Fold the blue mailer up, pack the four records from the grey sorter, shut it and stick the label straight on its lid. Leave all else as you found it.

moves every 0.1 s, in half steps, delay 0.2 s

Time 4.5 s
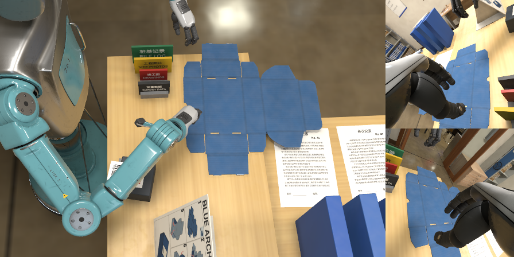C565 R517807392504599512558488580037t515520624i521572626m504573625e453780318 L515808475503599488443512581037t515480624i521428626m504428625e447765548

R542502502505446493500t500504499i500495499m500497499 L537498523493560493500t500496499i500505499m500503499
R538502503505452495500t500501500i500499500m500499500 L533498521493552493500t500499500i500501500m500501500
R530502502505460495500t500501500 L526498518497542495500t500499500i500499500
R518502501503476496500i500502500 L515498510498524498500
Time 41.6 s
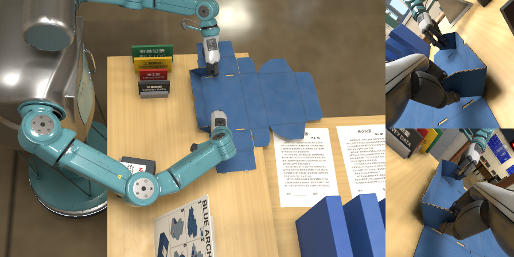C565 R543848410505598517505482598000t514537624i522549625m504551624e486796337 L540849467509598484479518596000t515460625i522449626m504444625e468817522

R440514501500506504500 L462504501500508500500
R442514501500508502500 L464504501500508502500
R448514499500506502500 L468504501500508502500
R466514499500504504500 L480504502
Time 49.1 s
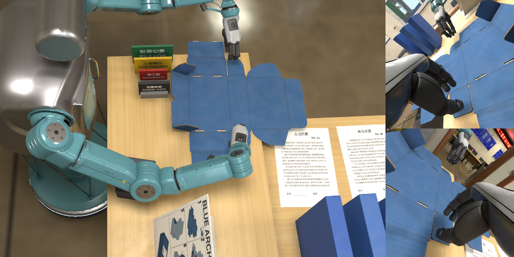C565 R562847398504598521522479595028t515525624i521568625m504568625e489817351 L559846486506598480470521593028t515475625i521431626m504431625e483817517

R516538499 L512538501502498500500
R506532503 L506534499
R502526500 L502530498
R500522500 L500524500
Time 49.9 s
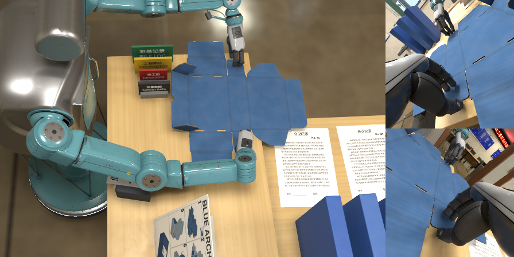C565 R567857398505598521523479595027t515526624i521568625m504568625e493812358 L564857486507598481469521593028t515474625i521431626m504431625e487813512

Rt500499501
R499508506 L500506496
R499506512 L501504488
R498504518t500499500 L502504482
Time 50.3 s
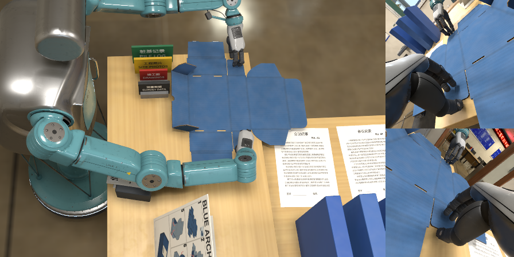C565 R567857398505598520523479595027t515526624i521568625m504568625e493812358 L564857486507598481470520593028t515474624i521431626m504431625e487814512

R498506522 L502502480
R498498518 L500496482
R499488512t501502500 L499486488
R499476510 L501476490
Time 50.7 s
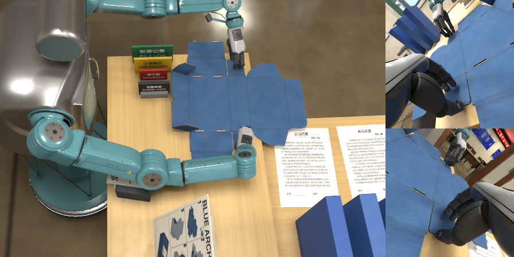C565 R567856402505598520523479595030t514523625i521568625m504568625e493813359 L564857483507598481469520593030t514477625i521431626m504431625e487815511

R499466512t502506499 L501464488t502495499
R498462518t503508499 L500462482t503493499
R498464522t503509499 L500464478t503491499
R500466528t504511498 L500466474t504489498
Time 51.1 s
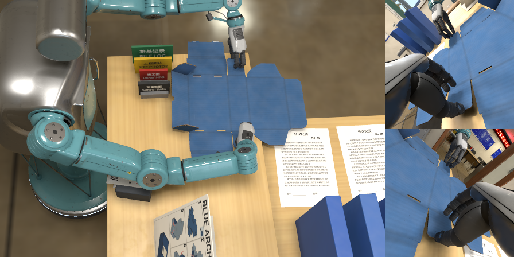C565 R567852403505598520523479595034t513519625i521568625m504568625e493812359 L564852481507598481469520593035t513481625i521431626m504431625e487815511

R499470532t504513498 L501468468t504487498
R498480528t504515498 L500480472t505486498
R498494518t504516497 L500494482t505485498
Rt505516497 Lt505485498
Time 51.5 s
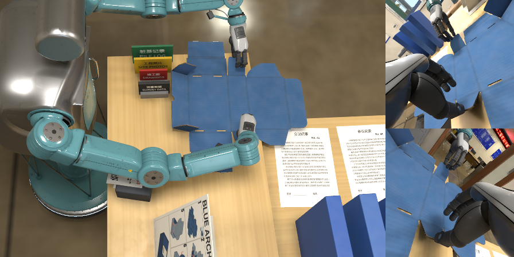C565 R567844408506598520523479595035t514519625i521568625m504568625e494811360 L564844477507598482469520593035t513481625i521431626m504431625e487813510

R499508508t505516497 Lt505485497
Lt505486497
Rt504514497 Lt505487497
Lt505488498
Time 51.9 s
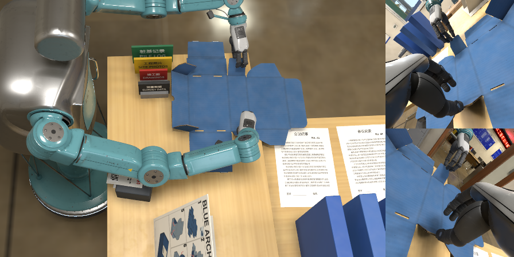C565 R567842408506598520523480595028t515525624i521568625m504568625e494810360 L564843476507598482470520593029t514476624i521431626m504431625e488813510

Rt504510498
Rt503508499 Lt504492499
Rt503506500
Rt502503500 Lt503496500
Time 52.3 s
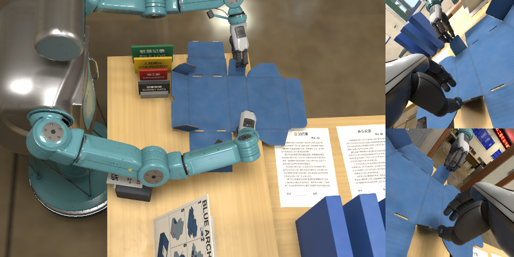C565 R567842409506598520523479595022t516531623i521568625m504568625e494810360 L564842476507598482470520593023t516470623i521431626m504431625e488813510

Rt502502500 Lt503497500
R500520496t501501500 L502520502t503498500
R502524476t501500501 L502522524
R504528458t501500501 L501524540t503497500
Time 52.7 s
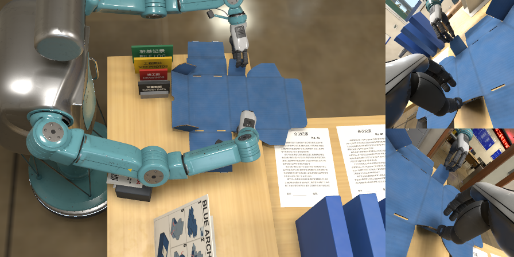C565 R567842409506598520523479595022t516531623i521568625m504568625e494810360 L564842476507598482470520593025t516471624i521431626m504431625e488813510

R502526452t501500500 L500524546t502498500
R500526456t499498500 L498526544t500501500
R501536470t498496500 L497534532t498505501
R501544484 L500542518t497505501
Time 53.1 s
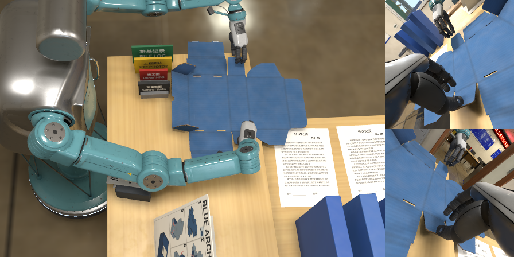C565 R567847400505598521523479595023t517530624i521568625m504568625e494811357 L564847484507598481470521593023t518469624i521431626m504431625e487813512

R500544496t499497500 L502546504
R499536508 L501538492
R500524520 L500524480
R500510528m501501500 L500510474
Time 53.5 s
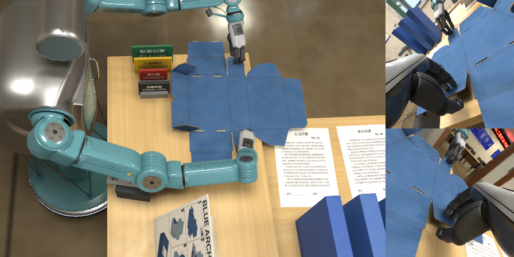C565 R568855397505598521523478595027t515526624i521568625m504568625e493812357 L564855487507598480469521593028t516474625i521431626m504431625e487813513

R499504530 L501504470
R499500530502500500500 L501500470498500500500t501499499
R498490524506500499500 L500490476492500499500t501496499
R498478520510500499500t502509499i500497500m500499500 L500478480490500497500
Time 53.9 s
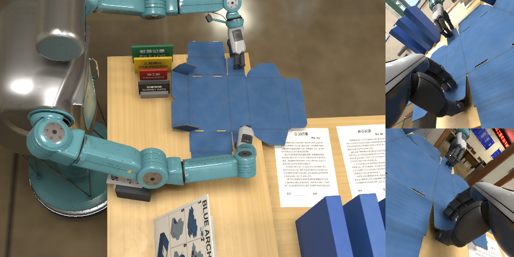C565 R567856402505598521523479595032t514521625i521568625m504568625e493812360 L564857482507598481469521593032t514479625i521431626m504432625e487814510

R499466516510500497500t502513497i500494498m500496499 L500466482490500497500t501496499
R498460524510500497500t500501500i500501500m499500500 L498462476490500497500t501496499
R497464532510500499500i500503501 L501462468490500497500
R499466540510500499500t499493502m500502501 L501468460490500497500
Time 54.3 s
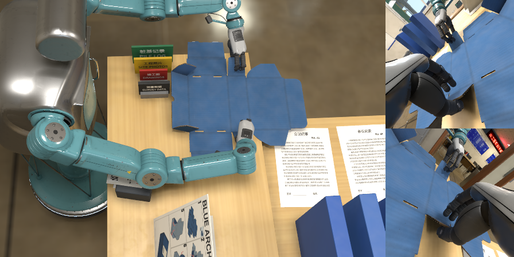C565 R567851407507596527522472594020t516531623i521564624m505566625e492814360 L564851478509596475470527591028t515474624i521431626m504431625e486816510

R498474546510500497500 L502476454490500497500t501499500
R498486548510500497500 L500486450490500497500
R498498552510500497500t501501500 L501498448488500497500
R498510550510500497500 L500510452488500497500t500499500
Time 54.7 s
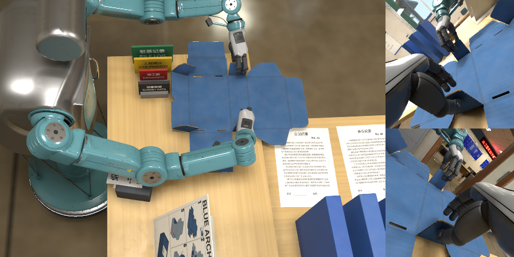C565 R567845416508594534522465591031t514522625i521569626m504568625e492815362 L565845469511594468471534589027t515474624i521431626m504431625e486818508

R498520548510500497500t501503500 L500520454490500497500
R499528540510500499500t501503499 L499528460490500495500
R499534532510500499500t501504499 L499534466490500497500t500499500
R498536524508500499500 L500534476492500497500
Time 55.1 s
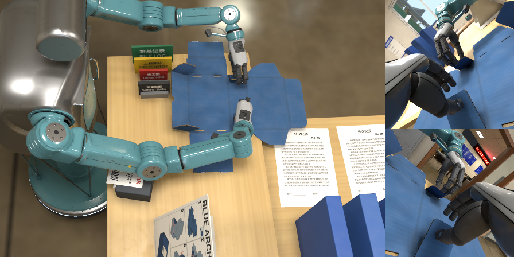C565 R566847426510591540521458588031t515523625i521569626m504568625e491817367 L565847459513591461471541587028t515474624i521431626m504431625e485821503

R499532516506500497500 L501532484494500497500t500500501
R499526508 L501526492496500498500
R500518504502500498500 L500518496496500500500
R500518504502500500500 Lt500502501
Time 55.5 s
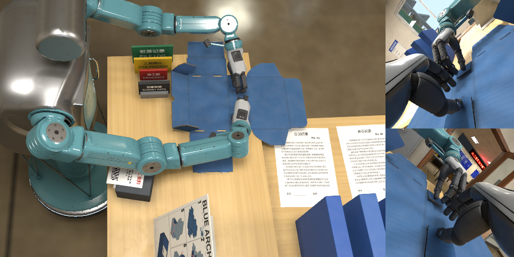C565 R566853431511588545520453586027t515527624i521569626m504568625e491818371 L565853454515589456472546584026t515473624i521431626m504431625e484824500

Lt501503501
Rt501498501
Rt501497501 Lt500504500
Lt500505500
Rt501495502 L501518494
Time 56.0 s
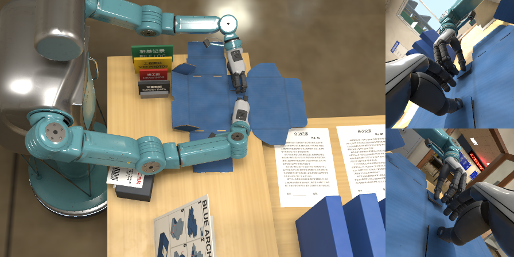C565 R566853431512588546520453586025t515529623i521569626m504568625e491818372 L565853454515588456473547584026t515472624i521431626m504431625e484823499

R500510502500500502500t501494502 L500510498500500500500t500506501
R500494498496500504500 L500496502504500502500
R501478486494500503500t501493502 L501478512508500503500t500506502
R503460470492500503500t500494501 L500460528510500503500
R500456456490500503500 L498456544510500503500
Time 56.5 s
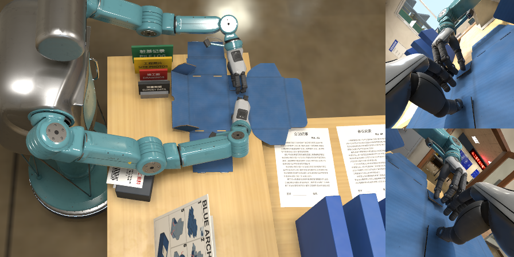C565 R566853430510589544521455587028t516526625i521569626m504568625e491818371 L565853454514589457472545585029t515475624i521431626m504431625e484824500

R503468446488500503500t499500500 L499468554512500505500t500499500
R503476446488500503500t499502499e505484462 L501474556512500505500t500497499
R502472452490500501500t500503499 L500472548510500503500
R501464464488500503500t500503499 L499464534512500503500t500497499
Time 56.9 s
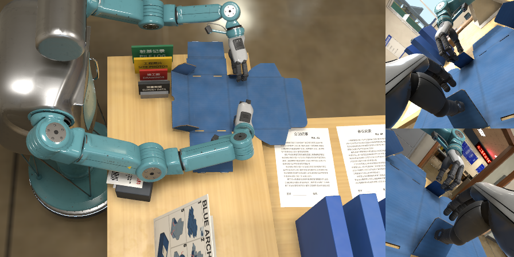C565 R567845421509593537522462590031t515522625i521569626m504568625e492816366 L565845464512593465471537588032t515478625i521431626m504431625e485820505

R502456482477500506500 L500456518523500508500
R503458492473500508500 L501460508525500508500
L500478504516500505500
R500494498 L500494502
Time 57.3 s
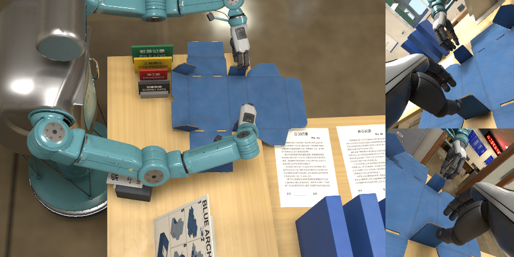C565 R567837414506597525523475594028t515525624i521569626m504568625e494811361 L565837471508597477470525592028t515475624i521431626m504431625e488815508

R500502500
hold
B500500499
B499500490
B498500475
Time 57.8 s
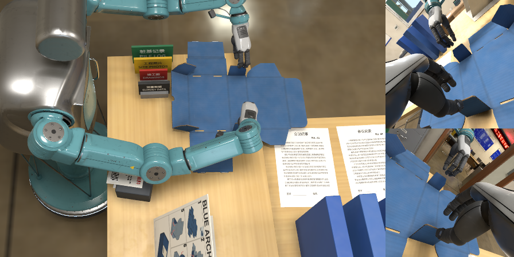C565 R567836413505598521523479595028t515525624i521569626m504568625e495808362 L564836471507598481469520593028t515475624i521431626m504431625e489811508

B498499463
B498499463
B498499475
L500502502
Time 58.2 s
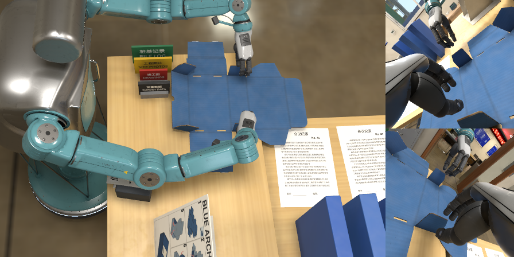C565 R565836403506598520529479593028t515525624i521569626m504568625e490808356 L566836460505598480475521595028t515475624i521431626m504431625e494811502

hold
hold
hold
hold
